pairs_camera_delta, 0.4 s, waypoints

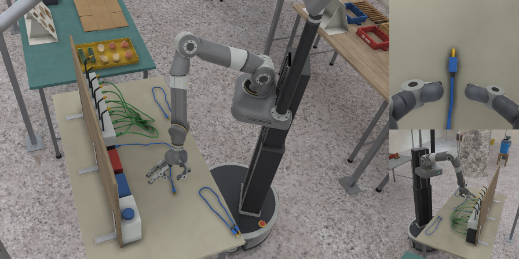R -104 248 1941, -11 90 42, -95 2 -30, 26, tips 0 -26 158, 30 125 157, 0 24 160, -30 124 157. Base. Camera 2454, 9 -68 -73

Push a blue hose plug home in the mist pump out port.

position x=-1 y=+43 z=+11 grip=+1 thumb thumb_x=+0 thumb_y=+0 thumb_z=+0 index index_x=+0 index_y=+0 index_z=+0 middle middle_x=+0 middle_y=+0 middle_z=+0 ring ring_x=+0 ring_y=+0 ring_z=+1 | base forward=+0 left=+0 turn_left=+0.0
